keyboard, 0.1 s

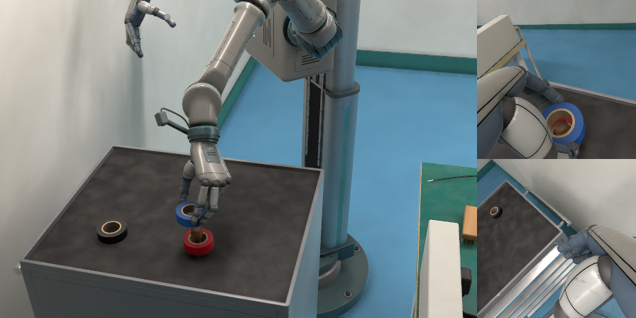R -238 627 1550, 62 57 -54, -78 52 -35, 93, tips 15 -10 122, 21 103 119, 4 105 123, -13 105 119, -28 101 98. L -117 772 1003, -35 91 -20, -51 -1 86, 53, tips 15 -12 122, 25 -80 123, 6 -81 123, -8 -28 65, -16 -31 56. Camera 873, -2 55 84, 100 3 0

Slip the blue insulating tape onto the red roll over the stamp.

L> d3 f1 s3 x15
